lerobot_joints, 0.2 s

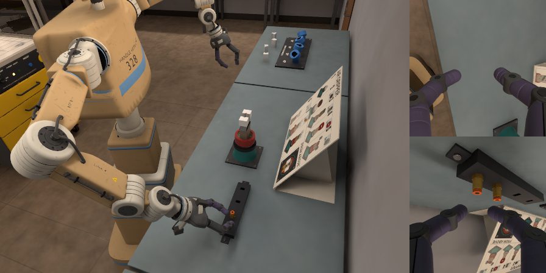R joints 86 89 -134 98 6 7 -13, 401 -498 70, 71 26 -65, -34 94 1, 24, tips 0 -21 146, 0 20 146. L joints 108 37 -110 115 -68 -14 -35, 451 240 180, 40 -3 -91, 85 -36 39, 40, tips 0 28 146, 0 -28 147. Torso joints 579. Base. Camera 400 -981 780, -6 76 -64, 100 2 -7
{"right_j1.pos": 86.4, "right_j2.pos": 88.8, "right_j3.pos": -134.2, "right_j4.pos": 97.8, "right_j5.pos": 5.8, "right_j6.pos": 6.6, "right_j7.pos": -13.3, "right_grip.pos": 19, "right_thumb_x.pos": 0.0, "right_thumb_y.pos": -20.7, "right_thumb_z.pos": 145.6, "right_index_x.pos": 0.0, "right_index_y.pos": 19.7, "right_index_z.pos": 146.2, "left_j1.pos": 108.1, "left_j2.pos": 37.1, "left_j3.pos": -110.0, "left_j4.pos": 115.3, "left_j5.pos": -68.4, "left_j6.pos": -14.1, "left_j7.pos": -35.1, "left_grip.pos": 32, "left_thumb_x.pos": 0.0, "left_thumb_y.pos": 28.1, "left_thumb_z.pos": 146.3, "left_index_x.pos": 0.0, "left_index_y.pos": -28.3, "left_index_z.pos": 146.7, "t1.pos": 579.4, "forward.pos": 0.0, "left.pos": 0.0, "turn_left.pos": 0.0}

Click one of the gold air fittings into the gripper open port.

{"right_j1.pos": 85.1, "right_j2.pos": 87.4, "right_j3.pos": -135.3, "right_j4.pos": 96.5, "right_j5.pos": 8.4, "right_j6.pos": 6.7, "right_j7.pos": -12.6, "right_grip.pos": 19, "right_thumb_x.pos": 0.0, "right_thumb_y.pos": -20.8, "right_thumb_z.pos": 145.6, "right_index_x.pos": 0.0, "right_index_y.pos": 20.0, "right_index_z.pos": 146.3, "left_j1.pos": 107.6, "left_j2.pos": 37.1, "left_j3.pos": -110.1, "left_j4.pos": 115.1, "left_j5.pos": -68.1, "left_j6.pos": -14.6, "left_j7.pos": -35.2, "left_grip.pos": 32, "left_thumb_x.pos": 0.0, "left_thumb_y.pos": 28.1, "left_thumb_z.pos": 146.4, "left_index_x.pos": 0.0, "left_index_y.pos": -28.5, "left_index_z.pos": 146.7, "t1.pos": 582.4, "forward.pos": 0.0, "left.pos": 0.1, "turn_left.pos": 0.0}
